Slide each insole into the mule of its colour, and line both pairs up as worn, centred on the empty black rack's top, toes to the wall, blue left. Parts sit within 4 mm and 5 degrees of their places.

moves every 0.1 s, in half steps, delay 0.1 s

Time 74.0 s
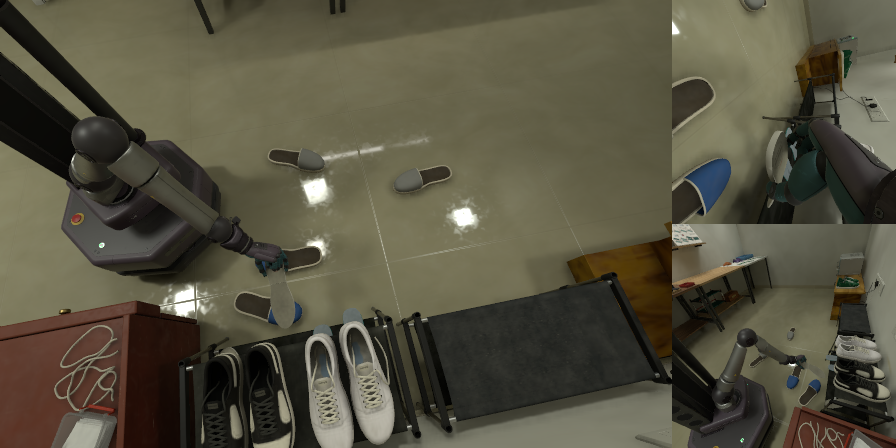C569 R444758311514581443598499522036t515511625i515580625m506545562r490543556l478542550e371640356

B495498510
B489493526
B482488543
B477484557
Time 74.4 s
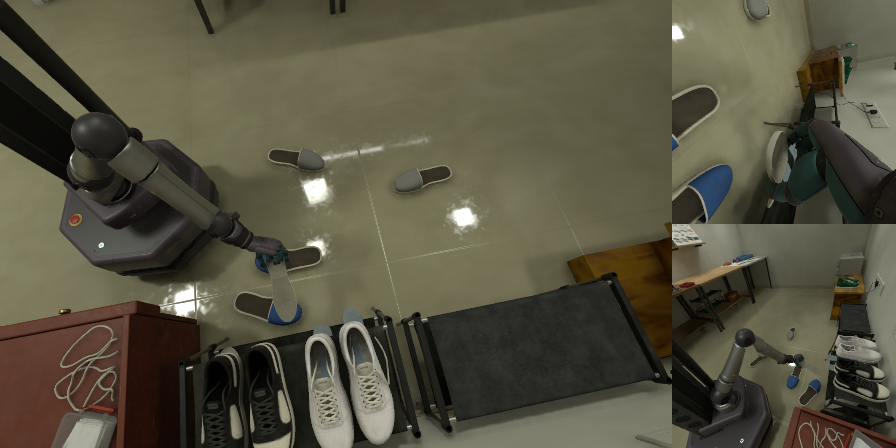C569 R444758319516581444596499526036t515511625i515580625m506545562r490543556l478542550e370639358

B473482566
B472481569
B472481568
B475483562
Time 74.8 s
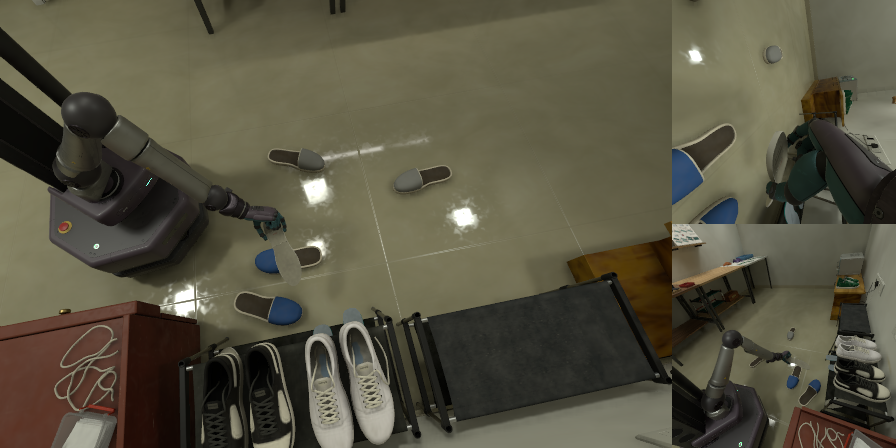C569 R440758348527581448590499544036t515511625i515580625m506545562r490543556l478542550e360639372

B479486551
B485490536
B492495519
B496498511
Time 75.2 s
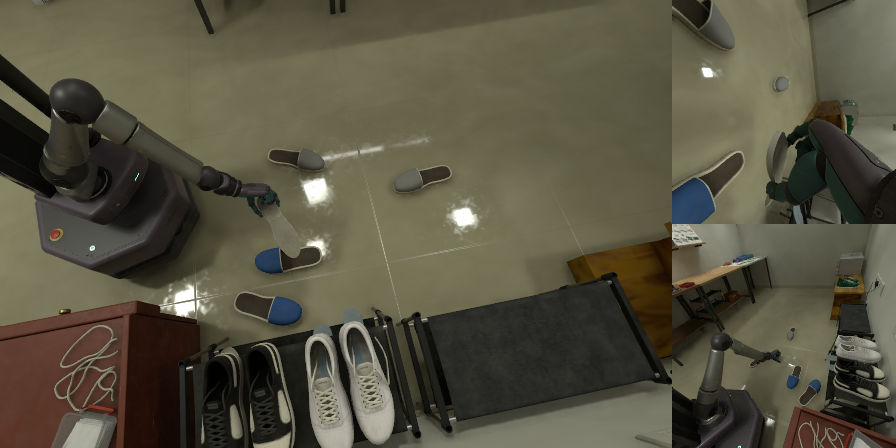C569 R434758368534581452583499556036t515511625i515580625m506545562r490543556l478542550e350640382

B493499517
B484497534
B475495550
B469494562
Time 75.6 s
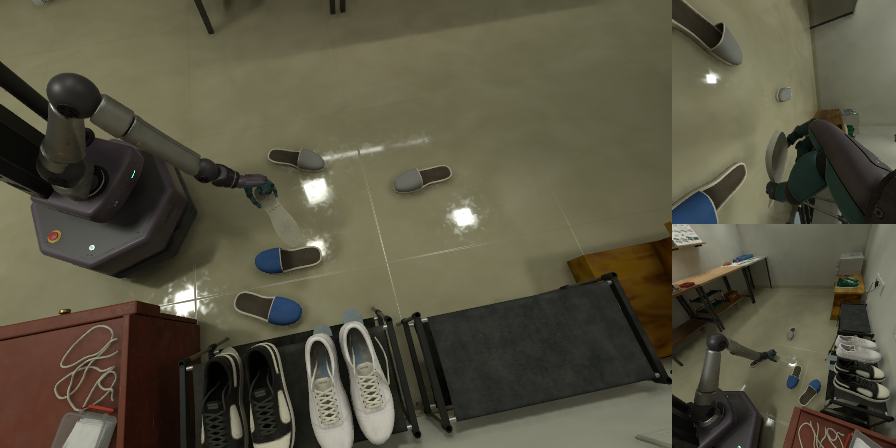C569 R430758380537581455578499562036t515511625i515580625m506545562r490543556l478542550e347640387

R498498500 B466493568
B466492569
B469492565
B474494556
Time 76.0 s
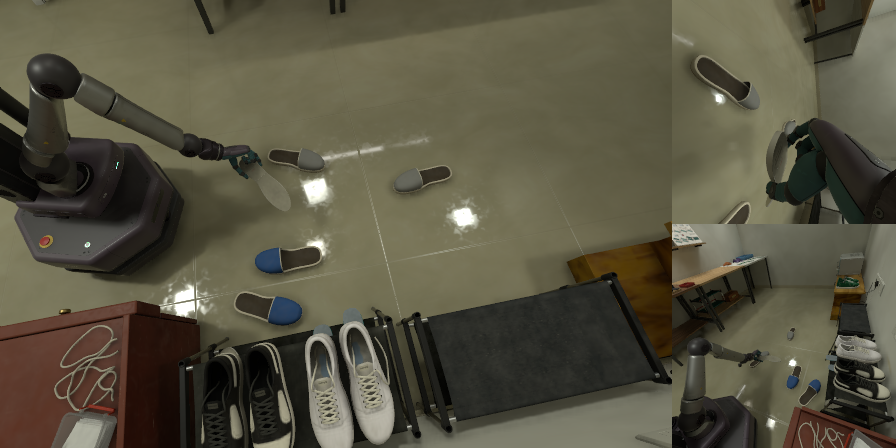C569 R413758411545581463565499576036t515511625i515580625m506545562r490543556l478542550e331639401

B480496543
B487498527
hold
hold
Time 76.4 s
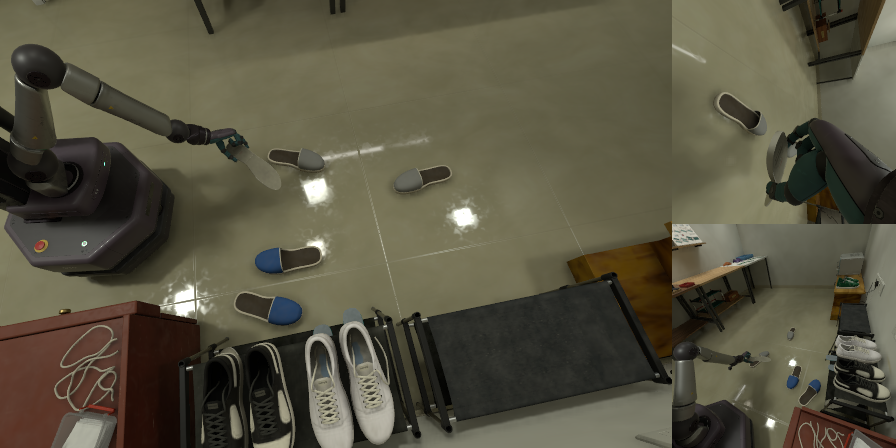C569 R402758428549581468556499583036t515511625i515580625m506545562r490543556l478542550e318640409

hold
hold
hold
R492514531500492500500
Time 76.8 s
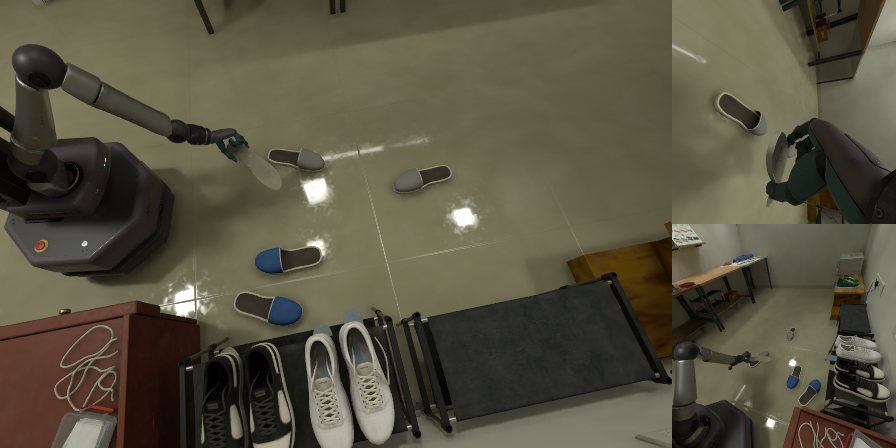C569 R402758427549581468556499583036t515511625i515580625m506545562r490543556l478542550e319640409

R484530564500484500500
R476542595500478500500
R472542607502476500500
R471542613502478500500
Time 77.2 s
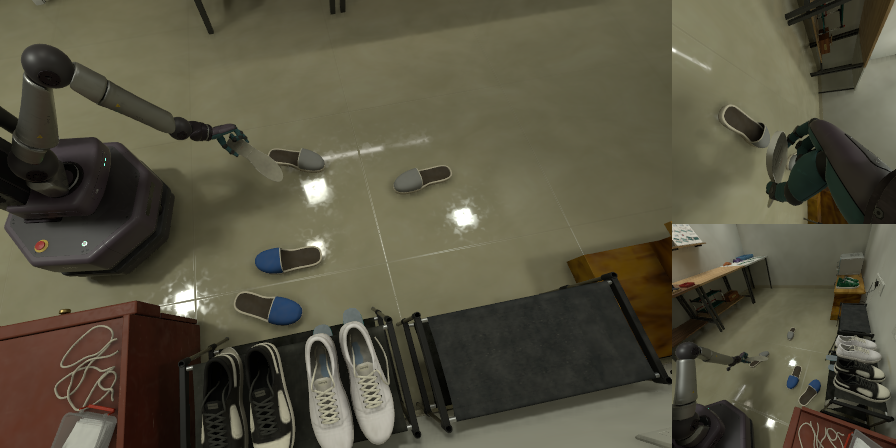C569 R400763438552581472548499587036t515511625i515580625m506545562r490543556l478542550e320642413

R473546613502478500500
R476556609500478500500
R481566602500478500500
R487578593502480500500
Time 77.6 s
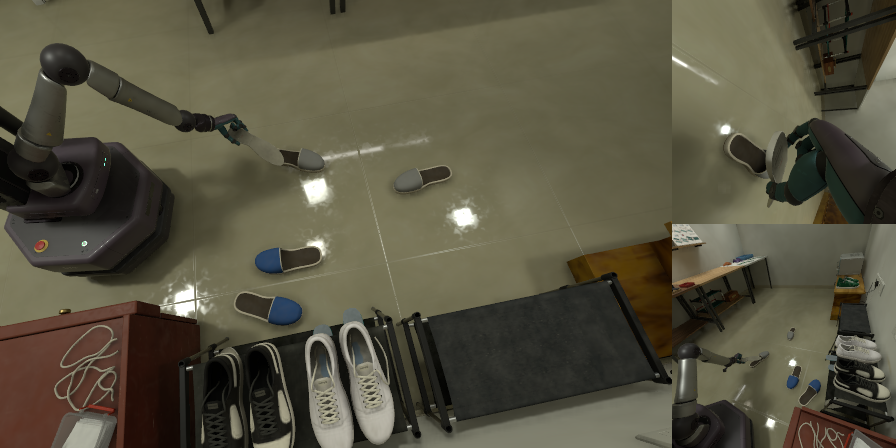C569 R395772458554581480536499593036t515511625i515580625m506545562r490543556l478542550e322650422

R493588582502482500500
R500588563502484500500
R503578547500486500500
R503550527
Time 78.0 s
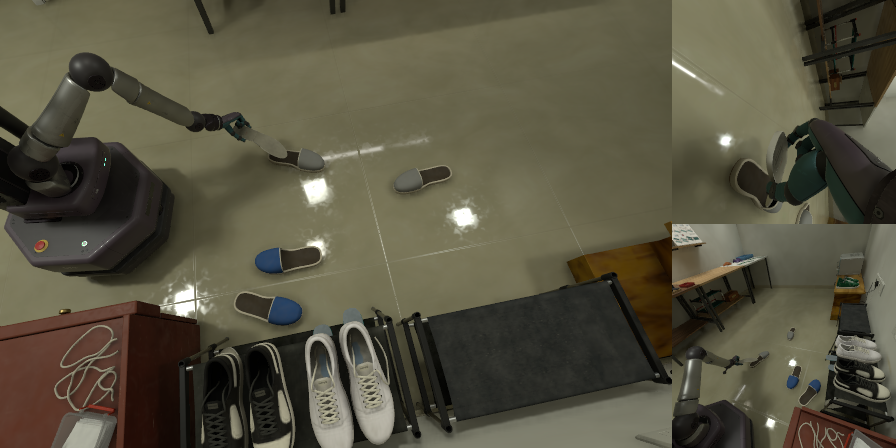C569 R395787472556582486526499596036t515511625i515580625m506545562r490543556l478542550e327663430

hold
hold
hold
hold
